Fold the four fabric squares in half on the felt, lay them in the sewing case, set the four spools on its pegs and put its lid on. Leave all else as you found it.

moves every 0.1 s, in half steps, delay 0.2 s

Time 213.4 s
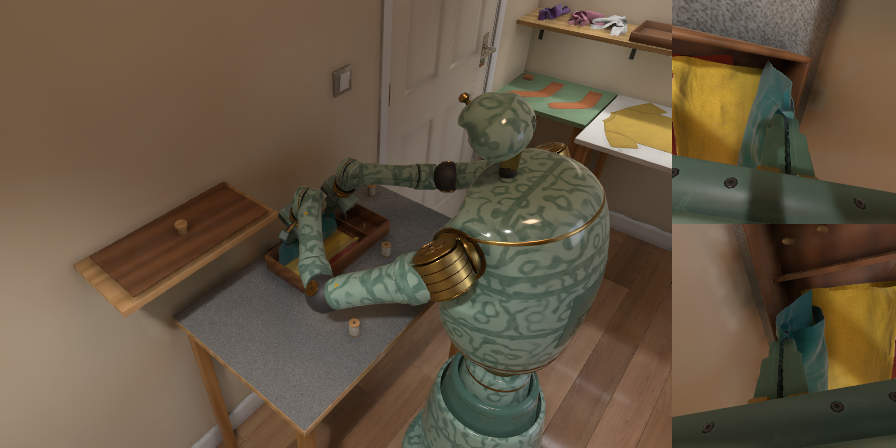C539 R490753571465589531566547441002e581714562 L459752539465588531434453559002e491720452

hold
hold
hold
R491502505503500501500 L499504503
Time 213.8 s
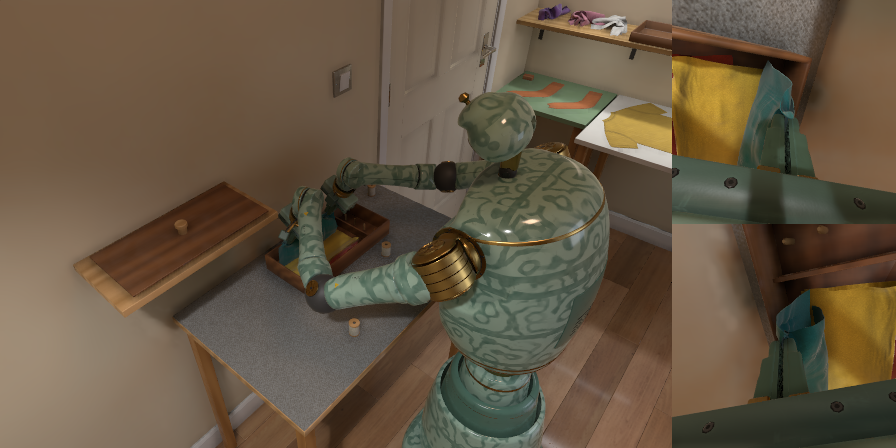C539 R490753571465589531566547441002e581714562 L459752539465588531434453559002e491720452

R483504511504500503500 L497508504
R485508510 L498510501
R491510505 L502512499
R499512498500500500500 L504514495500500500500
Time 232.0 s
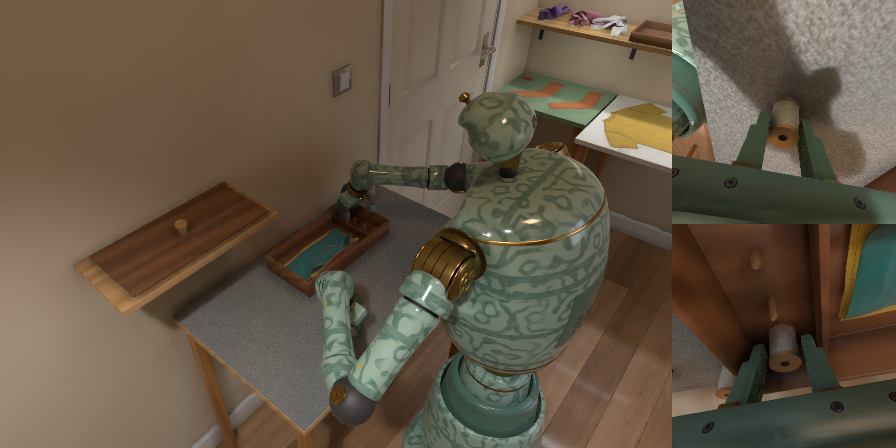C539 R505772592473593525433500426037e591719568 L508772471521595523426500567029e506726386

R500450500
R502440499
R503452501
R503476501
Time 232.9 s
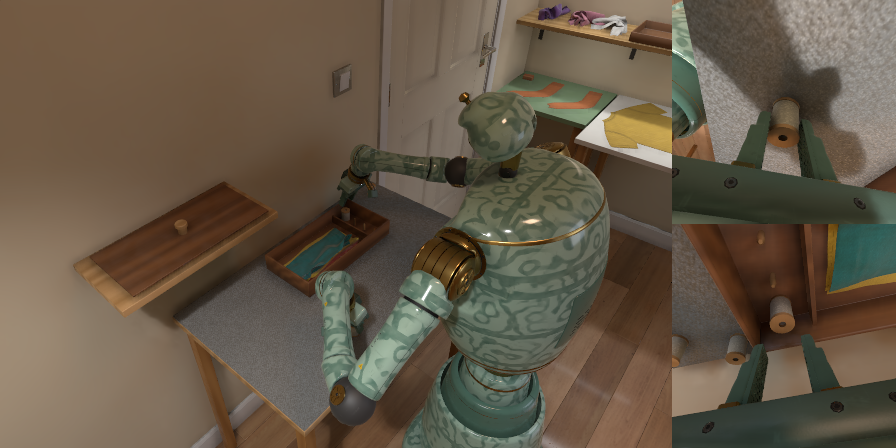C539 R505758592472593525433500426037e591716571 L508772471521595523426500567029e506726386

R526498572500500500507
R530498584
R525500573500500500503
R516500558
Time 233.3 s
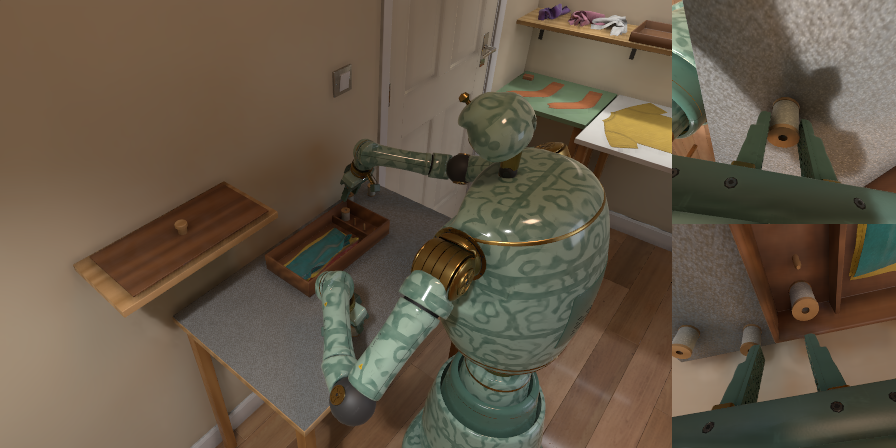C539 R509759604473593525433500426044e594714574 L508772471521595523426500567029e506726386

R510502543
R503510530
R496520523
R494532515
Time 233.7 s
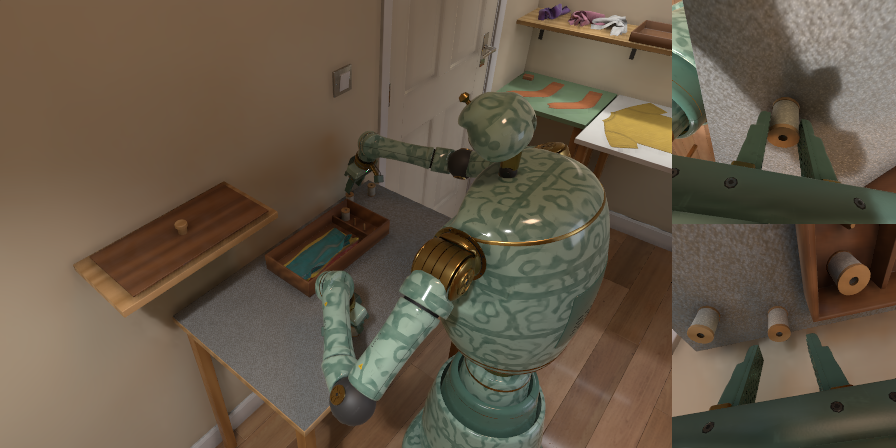C539 R511760614473593525433500425047e594711576 L508772471521595523426500567029e506726386

R497538511
R498526505
R499510503
R500500500
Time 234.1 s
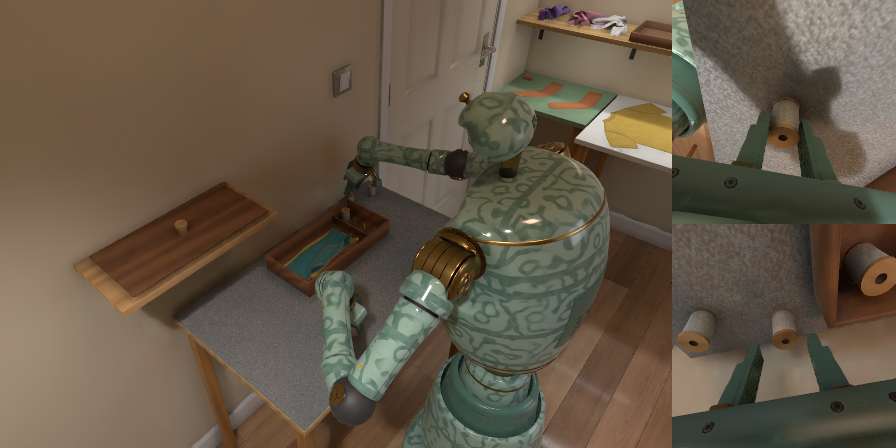C539 R510767616473593525433500426047e591711574 L508772471521595523426500567029e506726386

hold
R500502500501500502497
R496518502
R493532504
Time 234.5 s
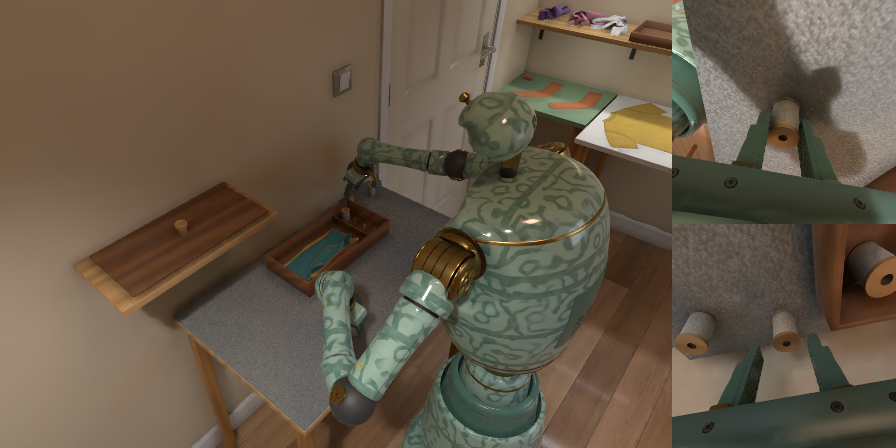C539 R510767616472593525433500425047e591711573 L508772471521595523426500567029e506726387

R493532504500502500497
R495522503
R498510501500500500500
hold
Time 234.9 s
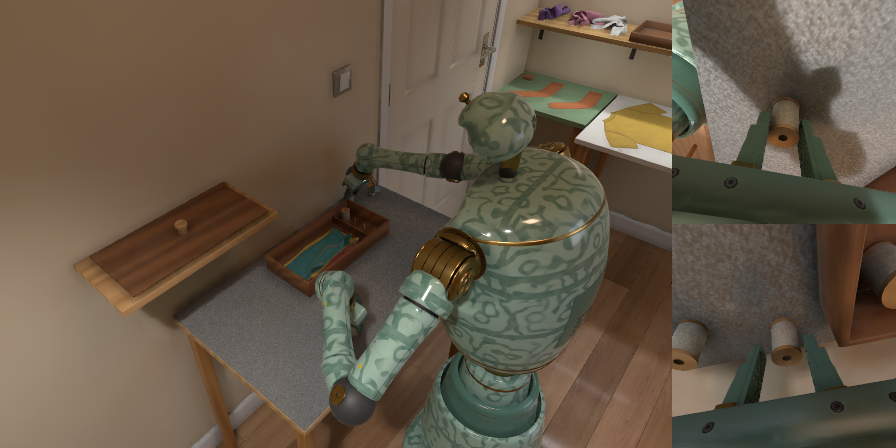C539 R508773617473593525433500426041e587711571 L508772471521595523426500567029e506726386

hold
R500500500500500500495
hold
R499498498500500500495
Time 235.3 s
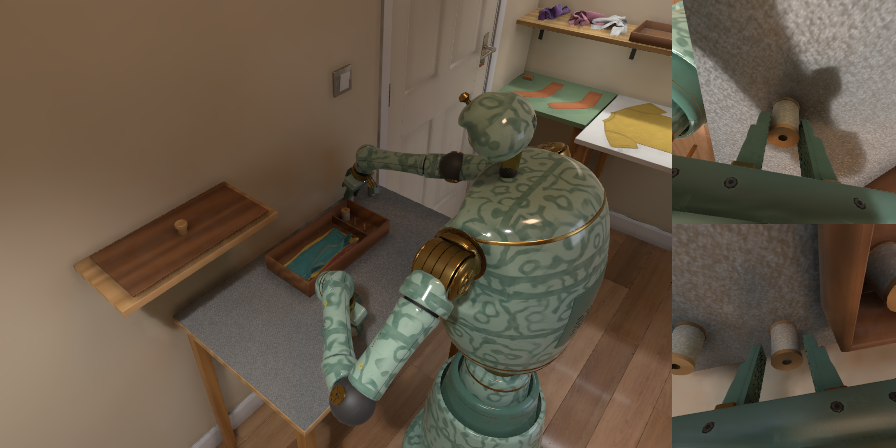C539 R508774617473593525433500426036e587711570 L508772471521595523426500567029e506726387

hold
R502498499500500500495
hold
hold
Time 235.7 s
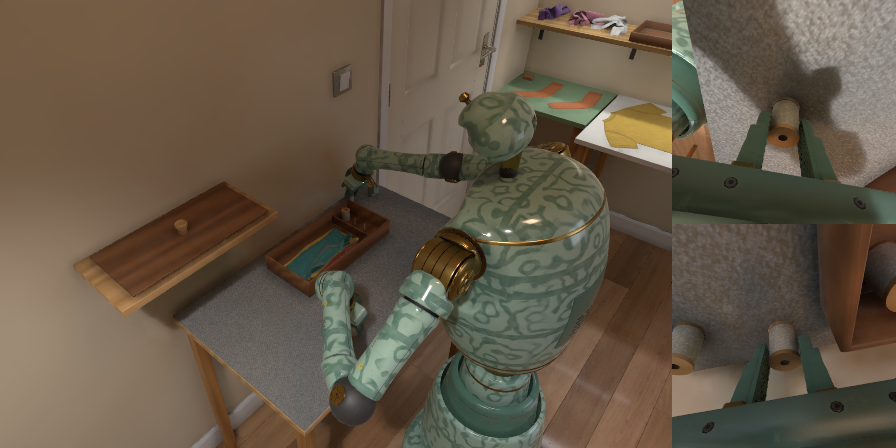C539 R508774617473593525433500426029e587711570 L508772471521595523426500567029e506726387

hold
R500500500500500500495
hold
hold
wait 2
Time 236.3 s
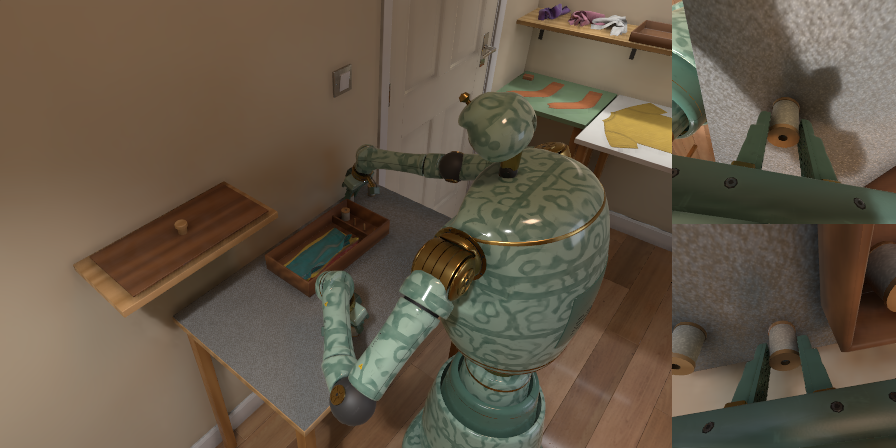C539 R508774617473593525433500426029e587711570 L508772471521595523426500567029e506726386

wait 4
R501472497
R503444496
R504434495
R507444492e521490521
R509456491
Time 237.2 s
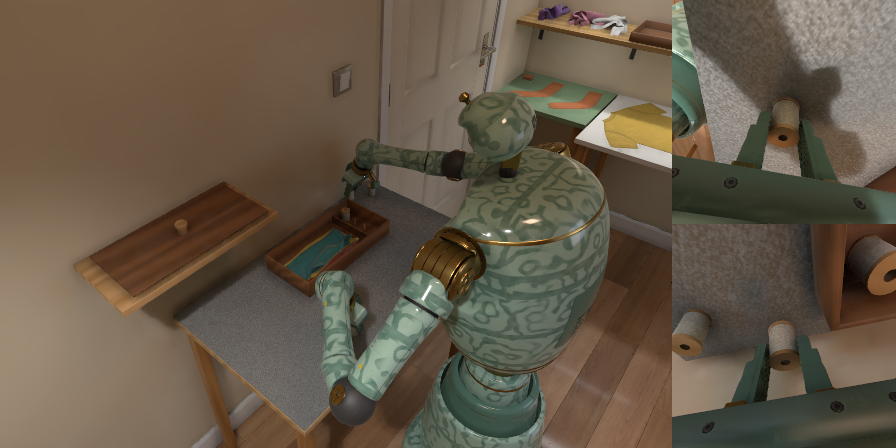C539 R509765616473593525433500426029e590710573 L508772471521595523426500567029e506726386

R511466487
R511476471
R514486451
R513494429
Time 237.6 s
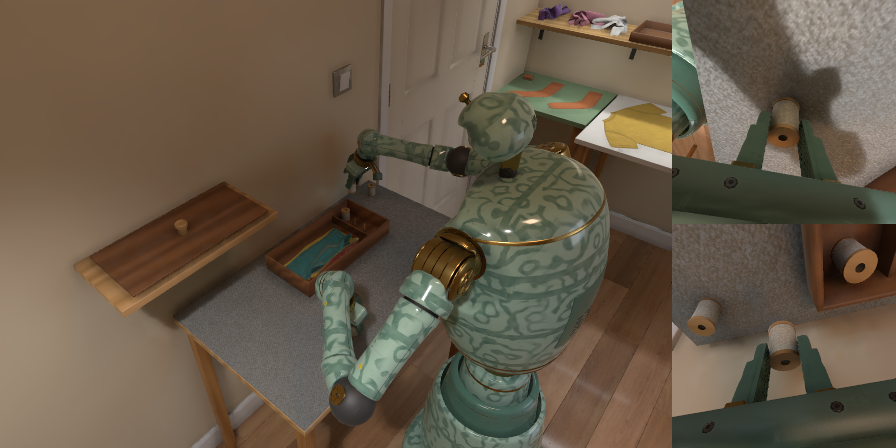C539 R511757613472593525433500426029e594711576 L508772471521595523426500567029e506726386

R511494412
R508496411
R505498422
R499504441
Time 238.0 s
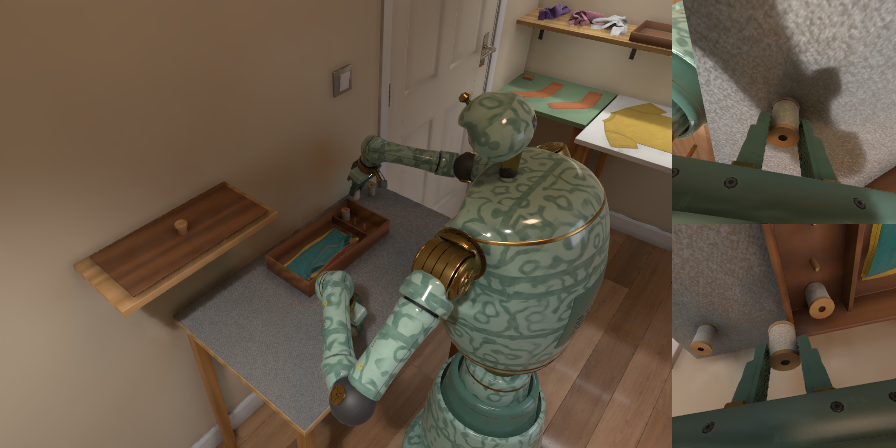C539 R513755596472592526433501426029e600717576 L508772471521595523426500567029e506726386

R494506456
R492510468
R492510477
R495506487
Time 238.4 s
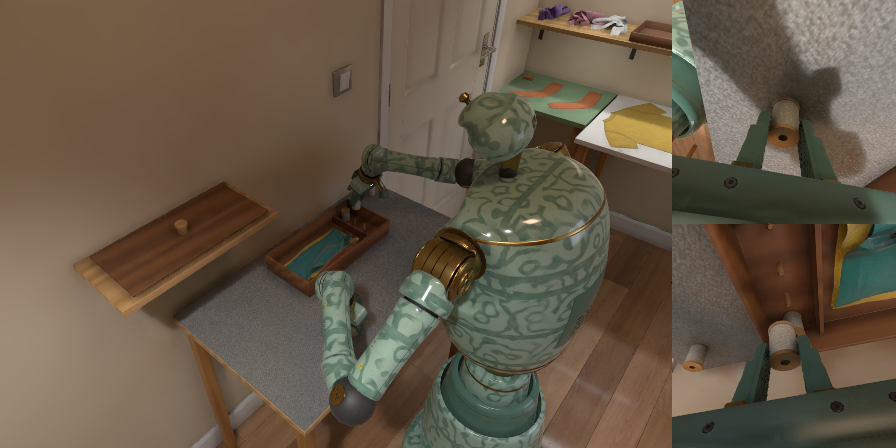C539 R513757586473593526433500426029e599719573 L508772471521595523426500567029e506726387

hold
hold
hold
R501510502
R501522502
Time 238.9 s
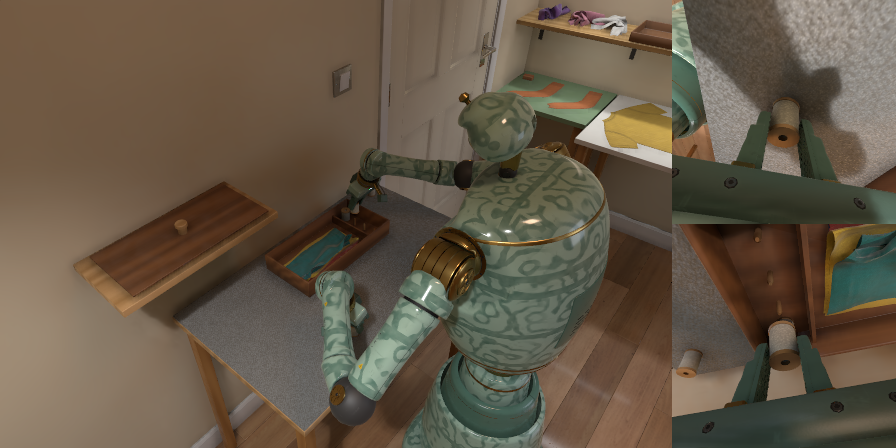C539 R512757585473593525433500426029e598720573 L508772471521595523426500567029e506726386

R501526502
R500524500
R502522499
R502520499
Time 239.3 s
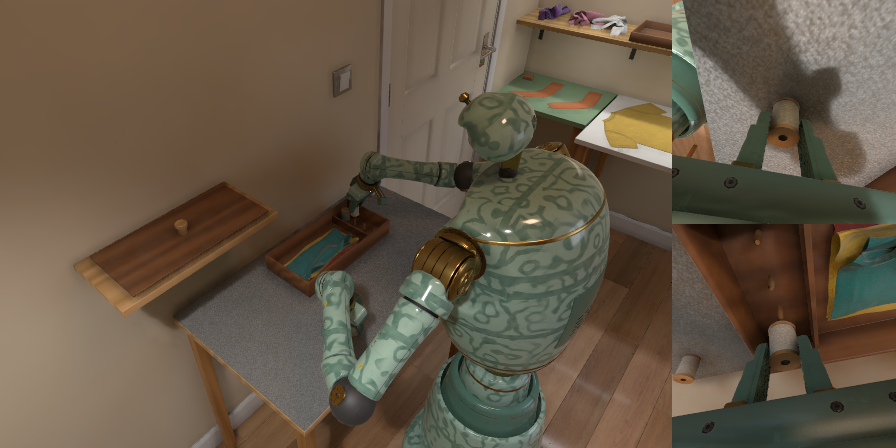C539 R512762585473593525433500426029e599721572 L508772471521595523426500567029e506726386

R500518500
R500514500
R500508500
hold
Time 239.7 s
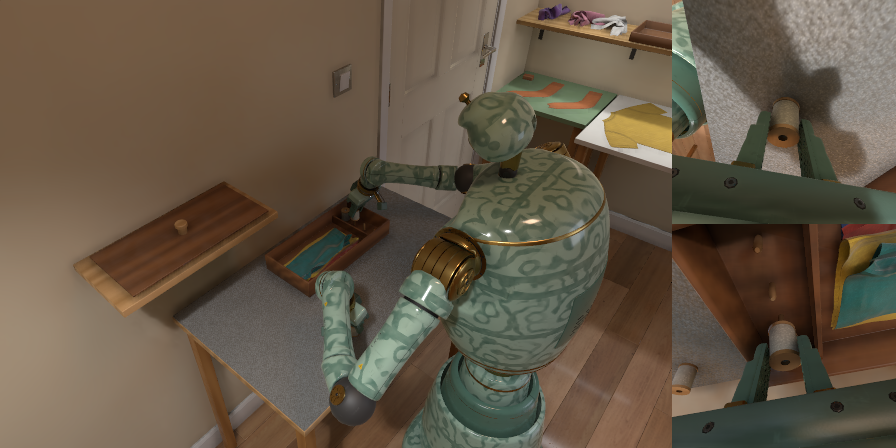C539 R512766585473593525433500426029e599723571 L508772471521595523426500567029e506726386

hold
hold
R502506499
R502512499
R500516500
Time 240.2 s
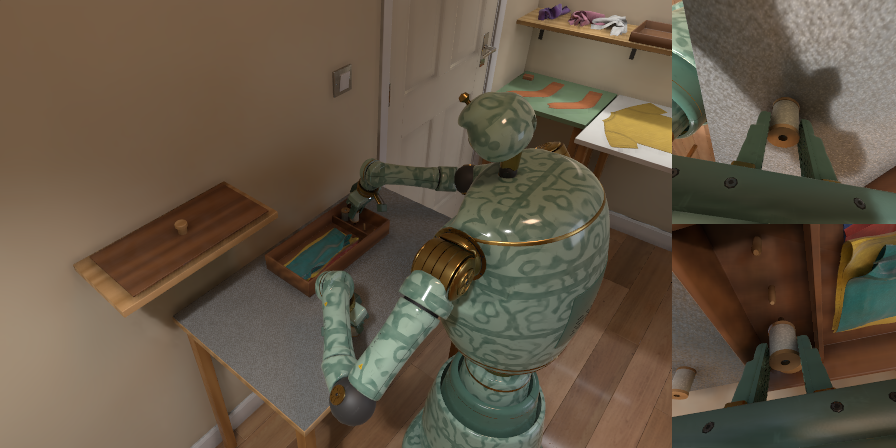C539 R512767585472593525433500426029e599723571 L508772471521595523426500567029e506726386

R500516500
R500516500
R502514499
R502508499
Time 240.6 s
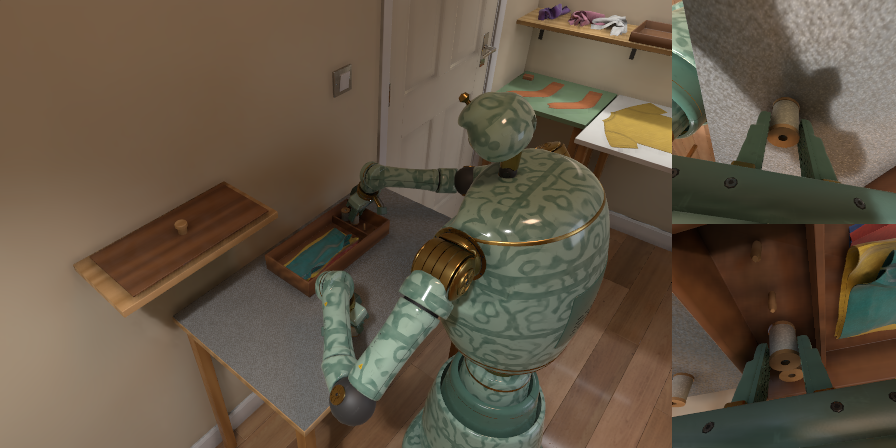C539 R512771585473593525433500426029e599724570 L508772471521595523426500567029e506726386

hold
hold
R500502500500500500510
R500502500500500500507
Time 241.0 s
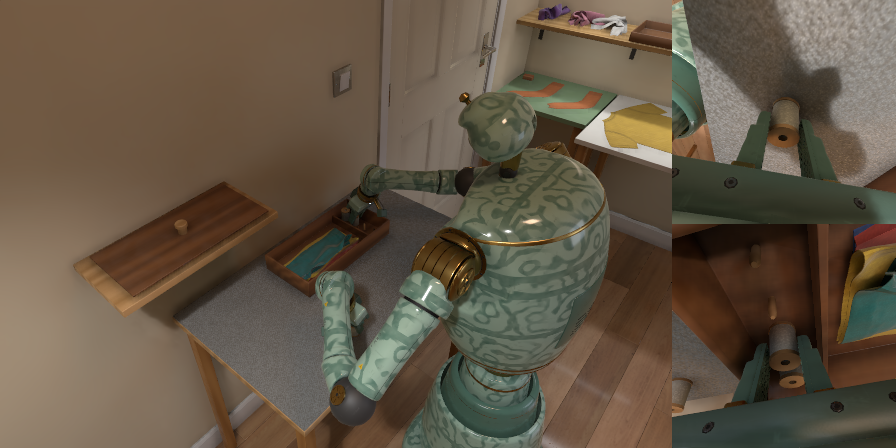C539 R512772585472593525433500426029e599724570 L508772471521595523426500567029e506726386

hold
hold
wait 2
R503488501
R503474501
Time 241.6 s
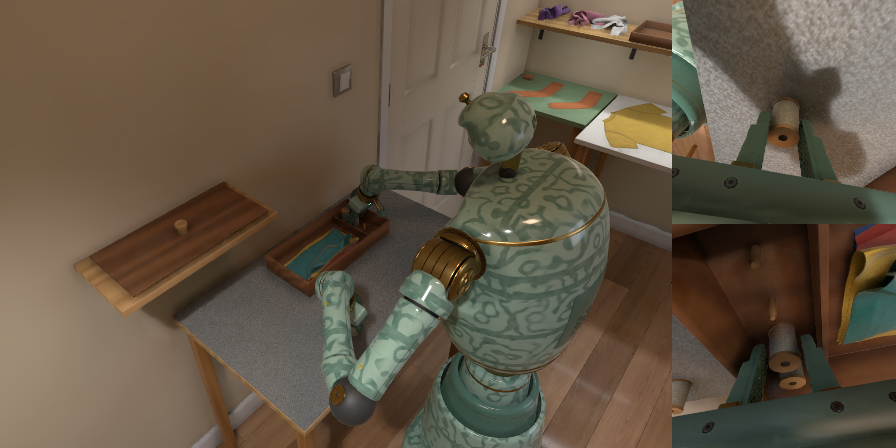C539 R512772585472593525433500426036e599725570 L508772471521595523426500567029e506726386

R502452499
R501432497e495474519
R502438499
R503468501
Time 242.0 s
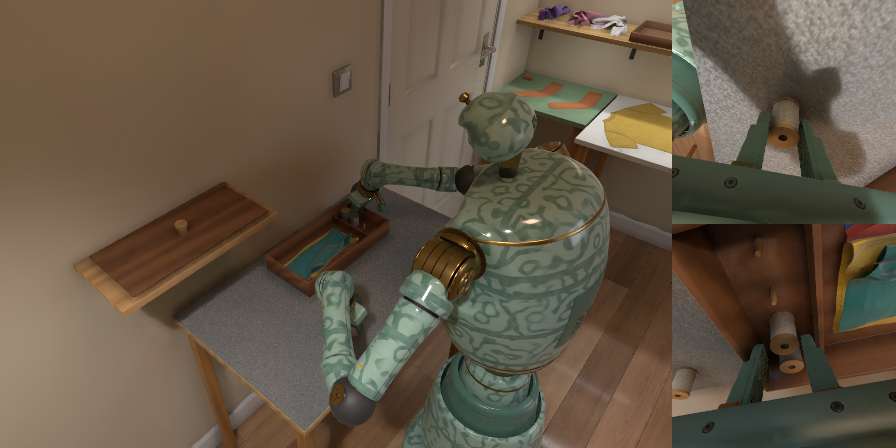C539 R512763585472593526433500426036e599722572 L508772471521595523426500567029e506726386

hold
hold
hold
R516498532500500500503
R533498564500500500506
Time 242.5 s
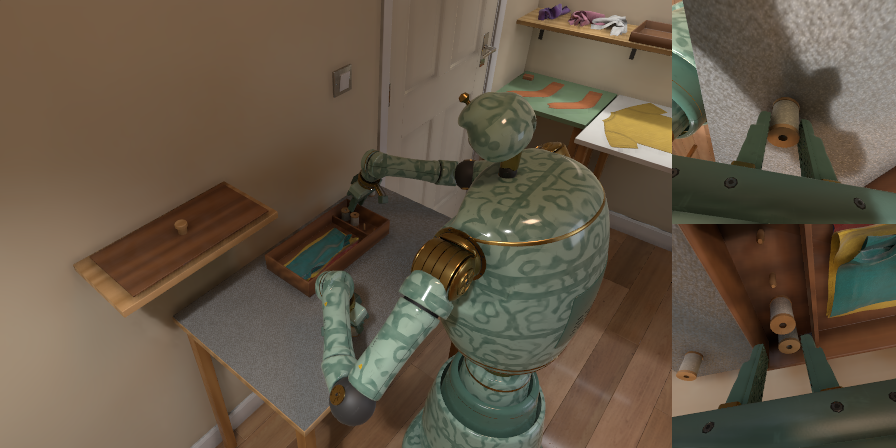C539 R513759585472593525433500426036e599720573 L508772471521595523426500567029e506726386

R539498574
R537500571
R532500567
R531498565500500500504
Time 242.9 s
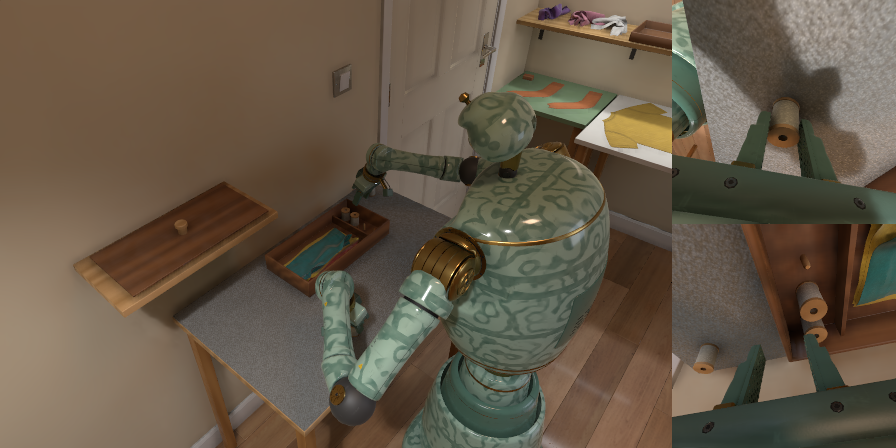C539 R519759598472593525433500426042e606718578 L508772471521595523426500567029e506726386

R529498561
R525498557
R522498552
R520498548500500500504
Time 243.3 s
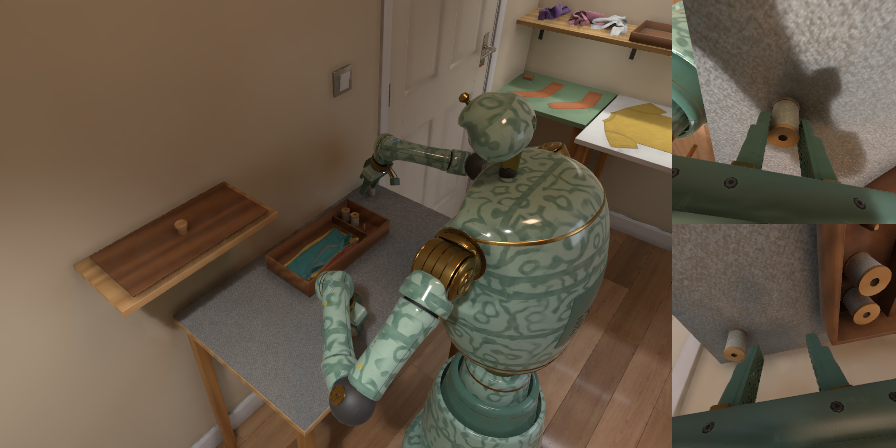C539 R525759611473593525433500426046e610716581 L508772471521595523426500567029e506726386

R517500543
R513502541
R511510537
R509522534
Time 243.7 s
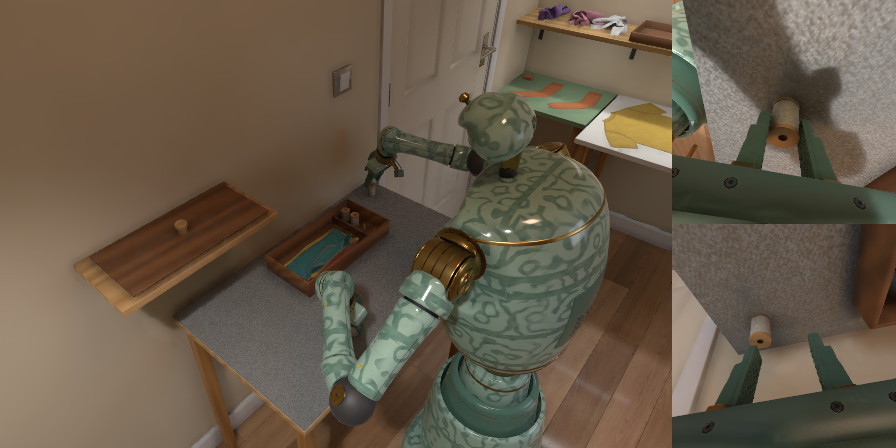C539 R528759621473593525433500426050e611714582 L508772471521595523426500567029e506726386

R508536530
R506540527
R503528514503500501500
hold
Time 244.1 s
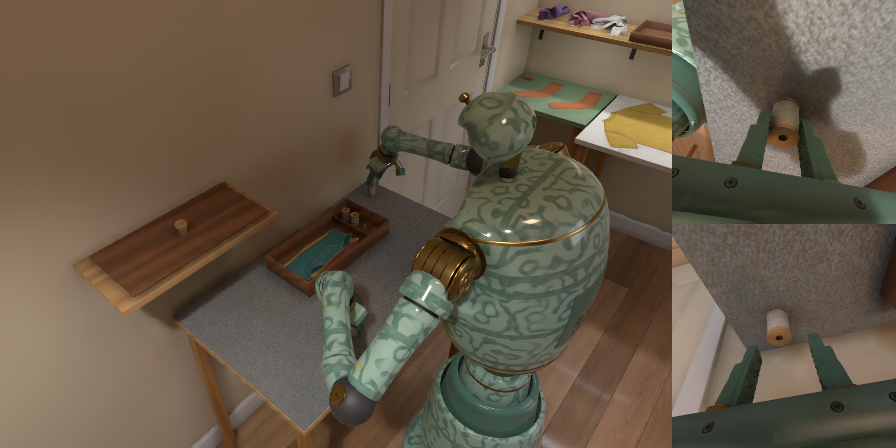C539 R530765629473593524433500426050e609714581 L508772471521595523426500567029e506726386

hold
R500498500
hold
R500502500500500500495
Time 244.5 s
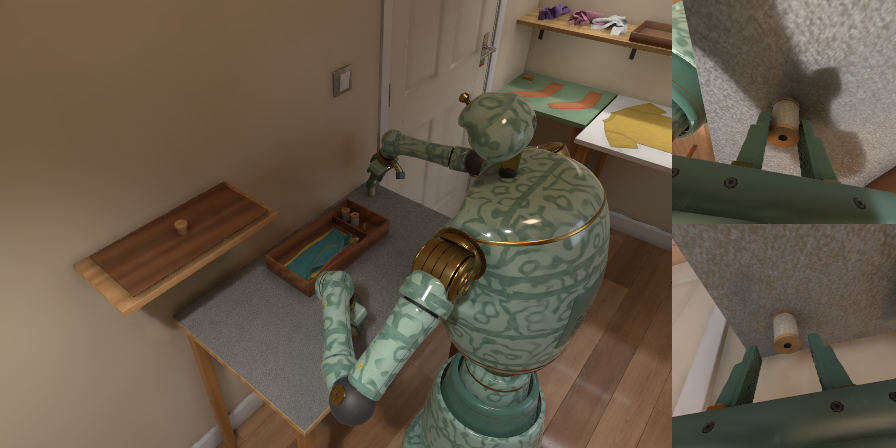C539 R530768630472593525433500426050e609715581 L508772471521595523426500567029e506726386

R496516500
R492530502500500500495
R492530502
R496520500
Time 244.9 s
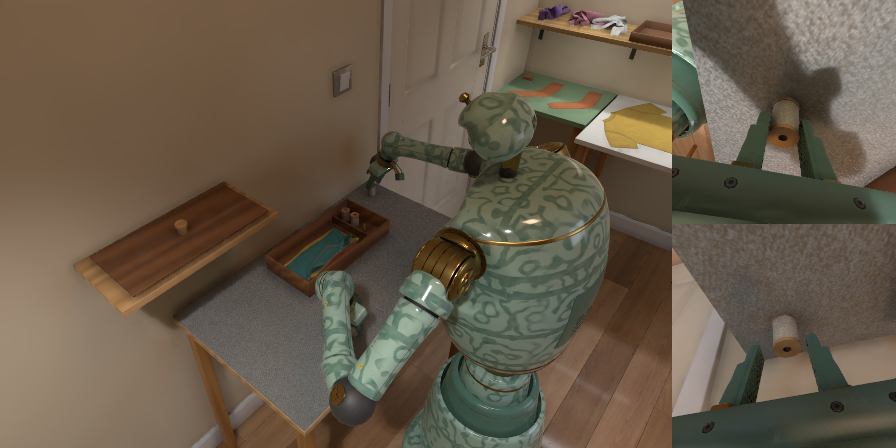C539 R529771630472593525433500426040e607715580 L508772471521595523426500567029e506726386

R498508501
R500502500
hold
R500500500500500500495
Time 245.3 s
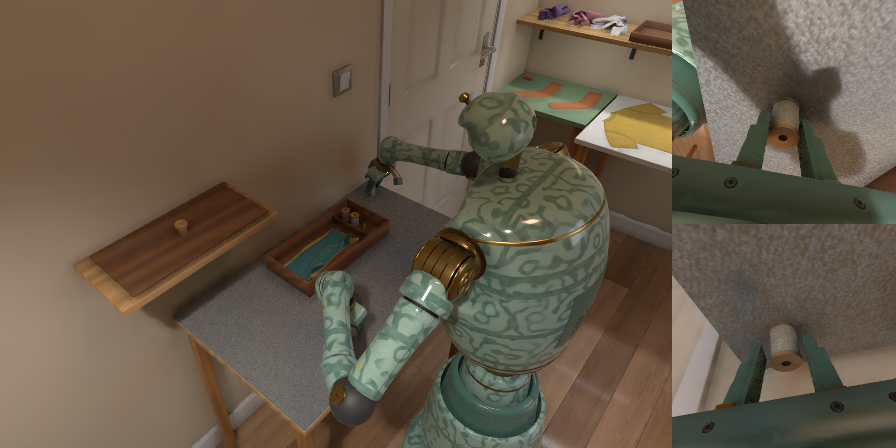C539 R529774630472593525433500426040e605716579 L508772471521595523426500567029e506726386

hold
R500498500500500500495
hold
R502498499500500500495
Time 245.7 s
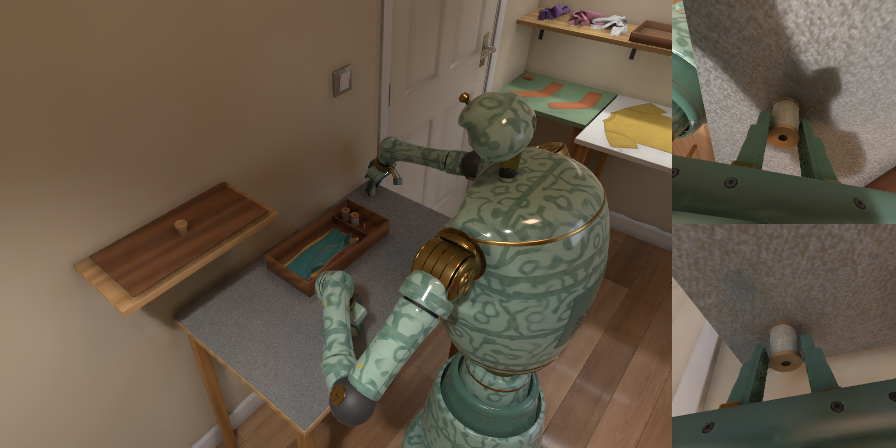C539 R529774630472593525433500426030e605716579 L508772471521595523426500567029e506726386

hold
R500500500500500500495
hold
R499498498500500500504
hold
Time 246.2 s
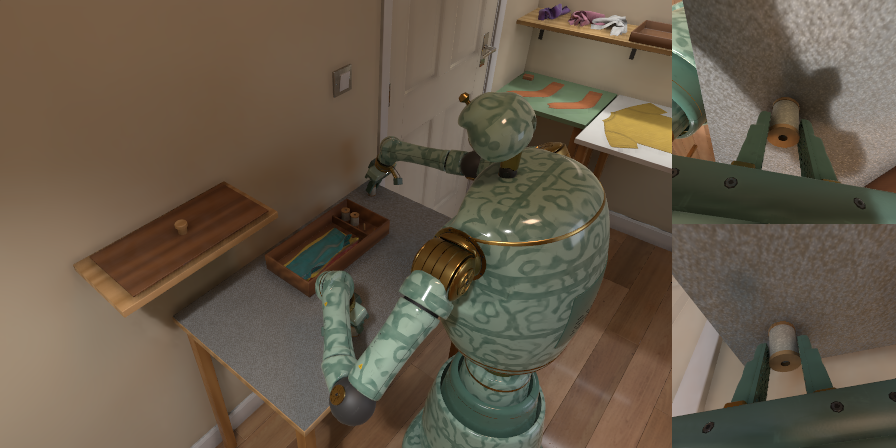C539 R529774630473593525433500426029e605715579 L508772471521595523426500567029e506726386

hold
hold
hold
R501472493
R503446485
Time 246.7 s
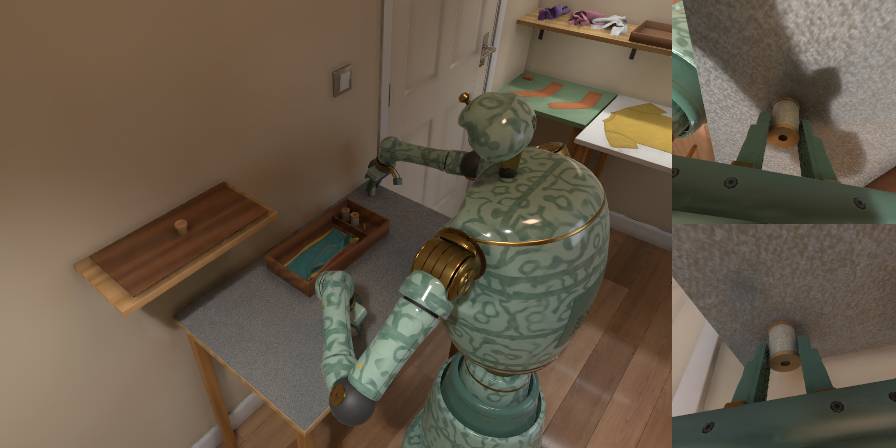C539 R528774630473593525433500426029e605716579 L508772471521595523426500567029e506726386

R502438478
R499444473
R499454469
R499468464
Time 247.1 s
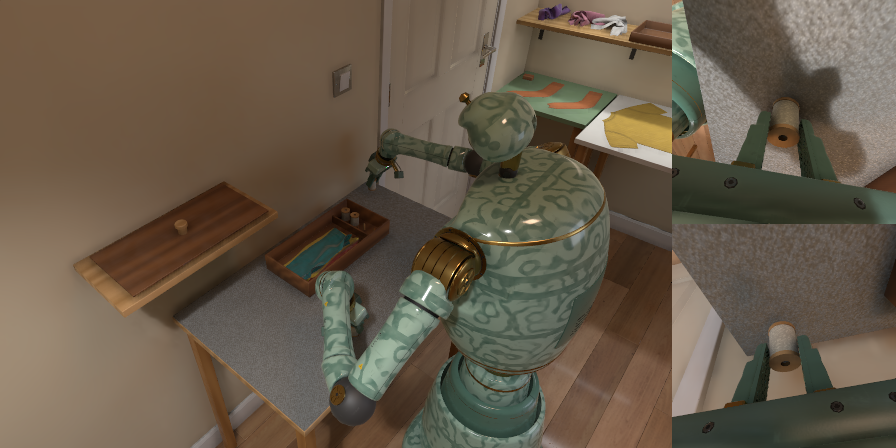C539 R529762626472593526433501426029e609714581 L508772471521595523426500567029e506726386

R497480458
R495488450
R491492439e506506499
R487494427
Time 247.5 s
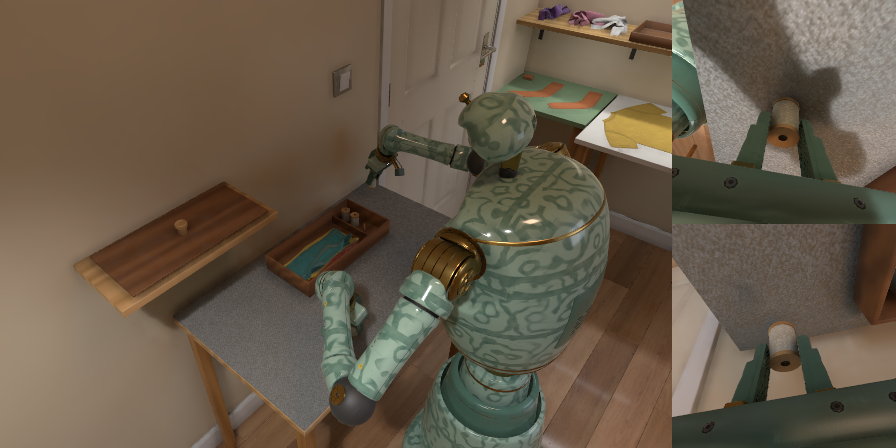C539 R528757617472593526433501426029e611716582 L508772471521595523426500567029e506726386

R485494419
R485494415
R484496417497500499500
R484498422
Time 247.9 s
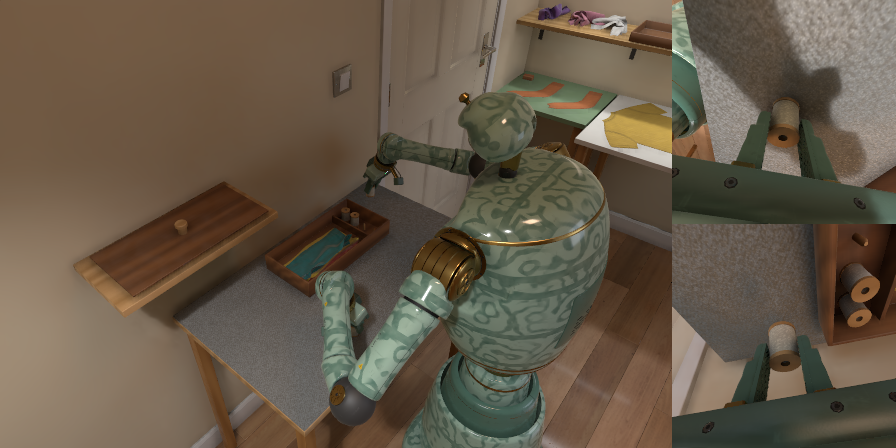C539 R525756601472592526433501426029e611718580 L508772471521595523426500567029e506726386

R485498431
R488498441
R489502451
R490504462
